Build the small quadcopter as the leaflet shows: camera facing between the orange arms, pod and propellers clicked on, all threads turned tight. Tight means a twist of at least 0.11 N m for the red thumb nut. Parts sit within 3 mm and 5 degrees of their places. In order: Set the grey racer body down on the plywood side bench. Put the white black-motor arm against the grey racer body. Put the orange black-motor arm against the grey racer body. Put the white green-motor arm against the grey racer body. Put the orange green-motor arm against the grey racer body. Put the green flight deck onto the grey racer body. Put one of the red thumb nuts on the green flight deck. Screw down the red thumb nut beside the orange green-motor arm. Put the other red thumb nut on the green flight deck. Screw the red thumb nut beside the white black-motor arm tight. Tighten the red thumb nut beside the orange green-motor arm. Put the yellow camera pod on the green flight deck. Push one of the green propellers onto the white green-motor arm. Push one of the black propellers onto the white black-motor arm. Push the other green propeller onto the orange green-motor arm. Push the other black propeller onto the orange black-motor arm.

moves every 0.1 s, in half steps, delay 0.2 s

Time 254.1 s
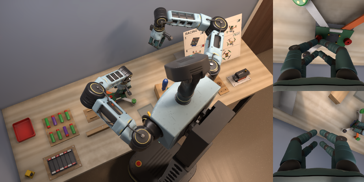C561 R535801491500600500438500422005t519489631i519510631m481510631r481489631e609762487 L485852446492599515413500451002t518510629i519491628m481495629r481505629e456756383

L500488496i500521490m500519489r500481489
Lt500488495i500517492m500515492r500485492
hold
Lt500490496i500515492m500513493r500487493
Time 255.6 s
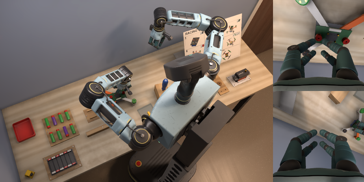C561 R535801491500600500438500422005t519489631i519510631m481510631r481489631e610762487 L485851446491598515414500450015t519516631i519485631m481485631r481515631e456754383

hold
L501498497
L501498497
hold
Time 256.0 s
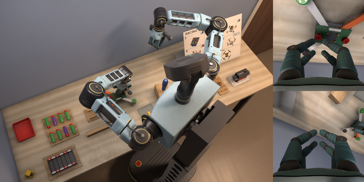C561 R535801491500600500438500422005t519489631i519510631m481510631r481489631e610762487 L485850446491598515414500450016t519516631i519484631m481484631r481516631e456754383

hold
L500486496497512499500t500501500i500498500m500498500r500502500
L502472495495528498500
L507466491490560496500
L516470482483586496500
L533476466480602498500e495498493
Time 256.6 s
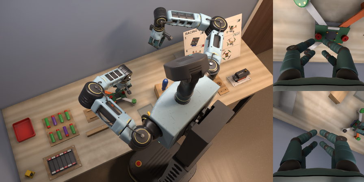C561 R535801491500600500438500422005t519489631i519510631m481510631r481489631e610762487 L485847446494599514407500462018t519517631i519483631m481483631r481518631e455753381

L552482448480600498500e503492501
L572492428483586501500
L584506416487566501500
L574524425492542501500
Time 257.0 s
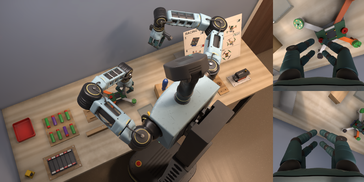C561 R535801491500600500438500422005t519489631i519510631m481510631r481489631e610762487 L495844436500600503403500523019t519517631i519482631m481482631r481518631e455752381

L554536444
L530532468497508499500
hold
hold
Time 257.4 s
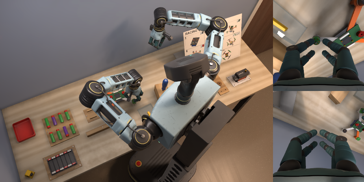C561 R535801491500600500438500422005t519489631i519510631m481510631r481489631e610762487 L503848428500600500407500536019t519517631i519482631m481482631r481518631e457752383

hold
hold
L501500497
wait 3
L501500497
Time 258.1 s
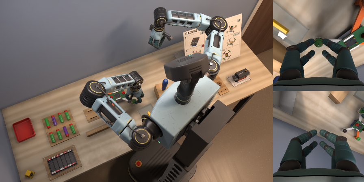C561 R535801491500600500438500422005t519489631i519510631m481510631r481489631e610762487 L504849428500600500407500536019t519517631i519482631m481482631r481518631e457753383

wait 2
L499508498
L499516498
L499528498
L499536498
L499534498
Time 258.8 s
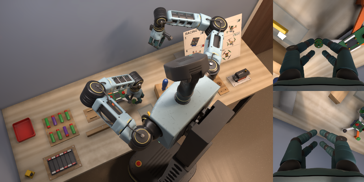C561 R535801491500600500438500422005t519489631i519510631m481510631r481489631e610762487 L504852428500600500407500536019t519517631i519482631m481482631r481518631e457754384

L501526497
L501516497
hold
hold
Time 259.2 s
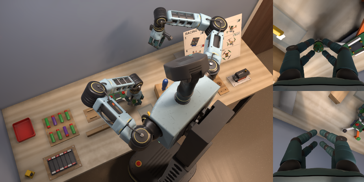C561 R535801491500600500438500422005t519489631i519510631m481510631r481489631e610762487 L504857428500600500407500536019t519517631i519482631m481482631r481518631e458758385

hold
hold
hold
L499498498
L499496498
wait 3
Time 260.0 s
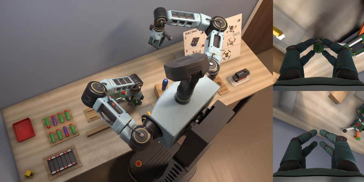C561 R535801491500600500438500422005t519489631i519510631m481510631r481489631e610762487 L504857428500600500407500536019t519517631i519482631m481482631r481518631e458758385

Lt500496500i500504500m500505500r500495500
hold
Lt500496500i500504500m500505500r500495500
Lt500499499m500503499r500497499
Lt500496498i500507497m500507497r500493497
Lt500499500i500502499m500502499r500498499
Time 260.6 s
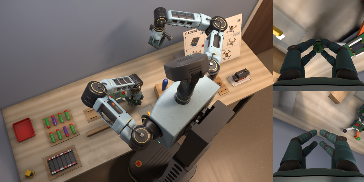C561 R535801491500600500438500422005t519489631i519510631m481510631r481489631e610762487 L504857428500600500407500536011t519513631i519486631m481487631r481513631e458758385

Lt500496499i500506498m500506498r500494498
Lt500495499i500508497m500508497r500492497
Lt500498499i500504499m500504499r500496499
Lt500498500i500504499m500504499r500496499
Lt500498499i500504498
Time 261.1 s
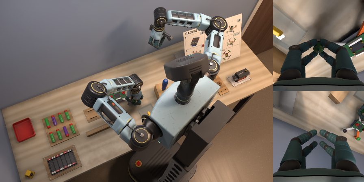C561 R535801491500600500438500422005t519489631i519510631m481510631r481489631e610762487 L504857428500600500407500536003t519509630i519490630m481493629r481507629e458758385

Li500505498m500504499r500496499
hold
Lt499498500i500504499m500503499r500497499
Lt499499500i500503499m500502499r500498499
L500500496m500501499r500499499
L499500494t500499500i500502500m500501500r500499500
hold
L497500493t500501500i500501500m500500501r500500501
L497500493i500500499m500499500r500501500
Lt500501500i500499500m500499500
Lm500499500r500502500
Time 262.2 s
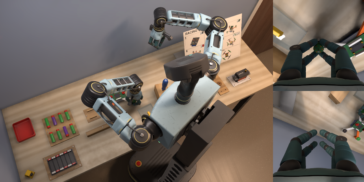C561 R535801491500600500438500422005t519489631i519510631m481510631r481489631e610762487 L504857427500600500407500536004t519510630i519490630m481492630r481508630e457757385

hold
Lt500499500i500502500m500502500r500498500
Li500503499m500502499r500497499
hold
Lt500501500i500500499m500499500r500501500
Lt500504501i500495501m500494501r500505501
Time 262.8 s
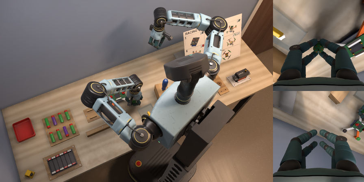C561 R535801491500600500438500422005t519489631i519510631m481510631r481489631e610762487 L503857427500600500407500536005t519511630i519490630m481492630r481509630e457757385

Lt500507501i500492501m500491501r500509501
Lm500491501r500509501
Li500495501r500506501
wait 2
L501498497
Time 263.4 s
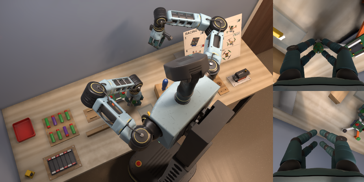C561 R535801491500600500438500422005t519489631i519510631m481510631r481489631e610762487 L503857427500600500407500536019t519517631i519483631m481482631r481518631e457757385

L501494497
L502488499
L502478499
L502470499
L501464497
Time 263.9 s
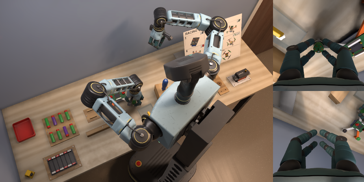C561 R535801491500600500438500422005t519489631i519510631m481510631r481489631e610762487 L504855427500600500407500536019t519517631i519483631m481482631r481518631e457756384

L499464498
hold
L499488498
hold
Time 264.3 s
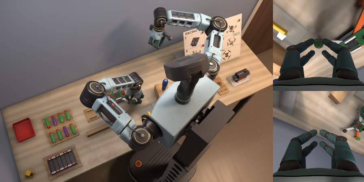C561 R535801491500600500438500422005t519489631i519510631m481510631r481489631e610762487 L504850427500600500407500536019t519517631i519483631m481482631r481518631e456753383

hold
L500498496
hold
hold
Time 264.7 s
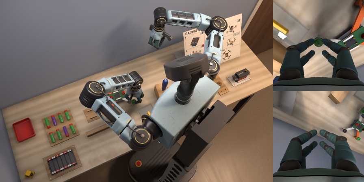C561 R535801491500600500438500422005t519489631i519510631m481510631r481489631e610762487 L504849427500600500407500536019t519517631i519483631m481482631r481518631e456753383

L494486502503492501500t500504500i500496500m500496500r500504500
L486472513504482500500
L471466528508464499500
L456470540512446497500
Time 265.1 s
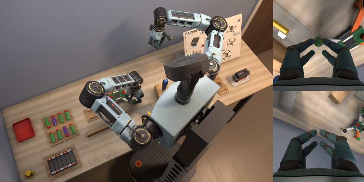C561 R535801491500600500438500422005t519489631i519510631m481510631r481489631e610762487 L503847428500600501405500532024t519520631i519480631m481480631r481520631e456752382

L444482552514430498500e493490488
L437490557517424499500
L440502558519422503500
L445510554517428504500
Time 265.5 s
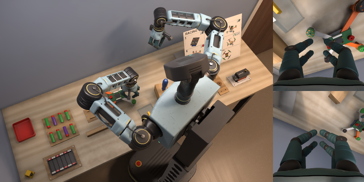C561 R535801491500600500438500422005t519489631i519510631m481510631r481489631e610762487 L495844436500600508400500497026t519521631i519479631m481478631r481522631e454750380

L457520542515444504500
L471528528510462502500
L484522513505480502500
L493512505503490501500
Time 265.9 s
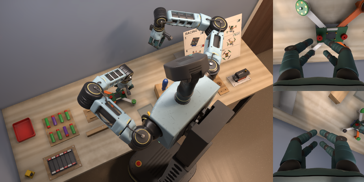C561 R535801491500600500438500422005t519489631i519510631m481510631r481489631e610762487 L486847445493599515408500461026t519521631i519479631m481478631r481522631e455752381

hold
hold
hold
L500504496
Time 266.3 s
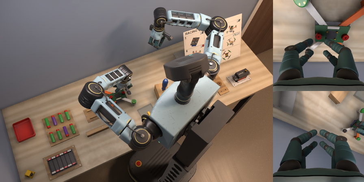C561 R535801491500600500438500422005t519489631i519510631m481510631r481489631e610762487 L486848446493598516409500459026t519521631i519479631m481478631r481522631e456753382

L500508496
L500512496
L499510498
L499506498
hold
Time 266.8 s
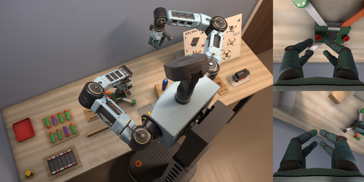C561 R535801491500600500438500422005t519489631i519510631m481510631r481489631e610762487 L486850446493598516409500459026t519521631i519479631m481478631r481522631e456754382

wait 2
Lt500489500i500511500m500511500r500489500
Lt500494498i500508498m500507498r500491497
Lt500496500i500504500m500504500r500495500
Lt500496500i500505500m500504500r500495500
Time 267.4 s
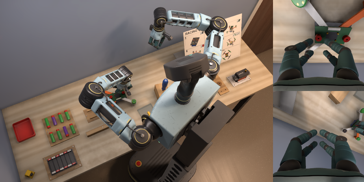C561 R535801491500600500438500422005t519489631i519510631m481510631r481489631e610762487 L486850446493598516409500459018t519517631i519482631m481482631r481518632e456754382

Lt500497501i500503501r500497501
Lt500496500i500504500
Lt500497499i500505498m500504499r500495498
Lt500489495i500516492m500516493r500484492
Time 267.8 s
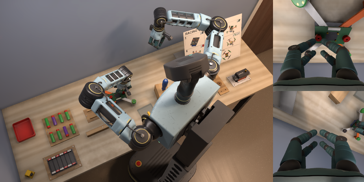C561 R535801491500600500438500422005t519489631i519510631m481510631r481489631e610762487 L486850446493598516409500459007t519512631i519488631m481487631r481512631e456754382

Lt500497499i500505498m500504498r500495498
L501502497t500493497i500511495m500511495r500489495
Lt500494498i500509496m500510496r500490496
L501504497t500503501i500495502m500497502r500505502
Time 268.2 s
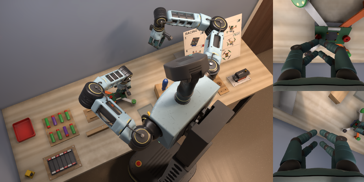C561 R535801491500600500438500422005t519489631i519510631m481510631r481489631e610762487 L486850446493598516409500459000t519507629i519494628m481492629r481506629e456754382

L498506496t500504502
L498510496r500506502
L498512496i500497502r500503502
L501514497r500501501
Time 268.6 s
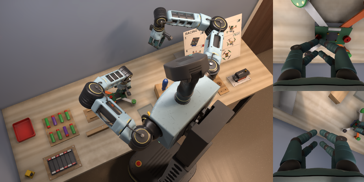C561 R535801491500600500438500422005t519489631i519510631m481510631r481489631e610762487 L486851446492598516409500459002t519510631i519491630m481491630r481509630e456755383

L499516498
L499520498
L499524498
Lt500499500i500497502
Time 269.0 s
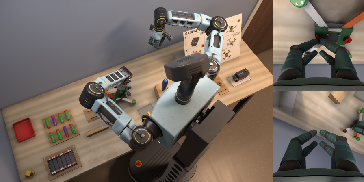C561 R535801491500600500438500422005t519489631i519510631m481510631r481489631e610762487 L486852446493598516409500459003t519511631i519491630m481490631r481510631e456756383

L499524498502508499500
L499524498503518501500i500497502m500501500r500498499
L502524499503534501500t500496498i500504499m500507497r500492496
L506524499503552501500t500492497i500511496m500514494r500485494
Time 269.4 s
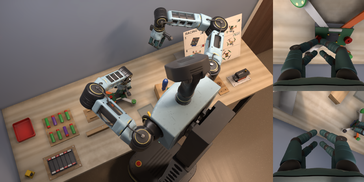C561 R535801491500600500438500422005t519489631i519510631m481510631r481489631e609762487 L486852446494599515408500461003t519511631i519492629m481490631r481510631e456756383

L508524499503564501500t500488495i500516493m500518491r500482491
L508522499503572501500t500484493i500521489m500521488r500479488
L507522497503574501500t500483492i500524487m500523486r500477486e497512499
L509522496503574501500
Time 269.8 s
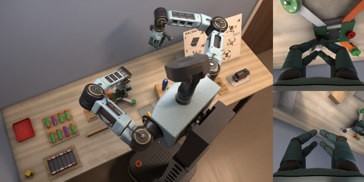C561 R535801491500600500438500422005t519489631i519510631m481510631r481489631e609762487 L487852446498599517401500488002t519510629i519492629m481494629r481505629e455757382

L508522494502574499500
L508522494502574499500
L508522492502574499500
L508522492502574499500
